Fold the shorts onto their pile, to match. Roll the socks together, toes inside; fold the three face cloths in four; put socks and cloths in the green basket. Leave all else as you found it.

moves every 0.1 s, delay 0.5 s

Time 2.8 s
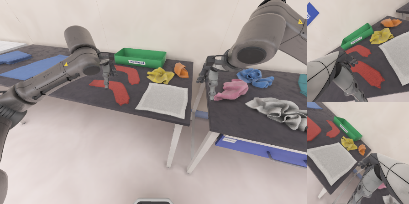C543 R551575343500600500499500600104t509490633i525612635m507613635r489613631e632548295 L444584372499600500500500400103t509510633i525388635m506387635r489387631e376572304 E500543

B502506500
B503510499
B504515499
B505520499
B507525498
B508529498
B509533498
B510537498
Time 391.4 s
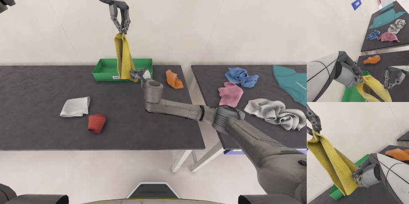C549 R468602384417531545547499588000t519552632i527556636m506544630r489552632e577608312 L462551398500600500421500438000t517458634i525444636m509443636r489449631e393517312 E500549

Rt504535478 Lt506458476
Rt504535478 Lt506458476
Rt504535478 Lt506458476
Rt504535478 Lt506458476
Rt504535478 Lt506458476
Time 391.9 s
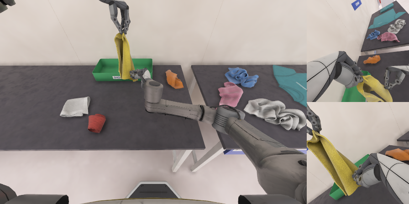C549 R468602384417531545547499588000t519551632i526556636m506543631r489552632e577608312 L462551398500600500421500438000t517458634i525444636m509443636r489449631e393517312 E500549

Rt504535478 Lt506458476
Rt504535478 Lt506458476
Rt504535478 Lt506458476
Rt504535478 Lt506458476
Rt504535478 Lt506458476
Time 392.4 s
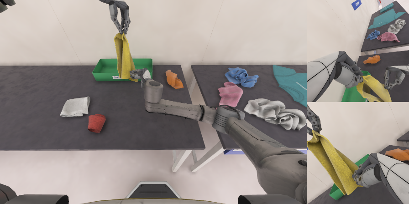C549 R468602384417531545547499588000t519551632i526556636m506543630r489552632e577608312 L462551398500600500421500438000t517458634i525444636m509443636r489449631e393517312 E500549

Rt504535478 Lt506458476
Rt504535478 Lt506458476
Rt504535478 Lt506458476
Rt504535478 Lt506458476
Rt504535478 Lt506458476
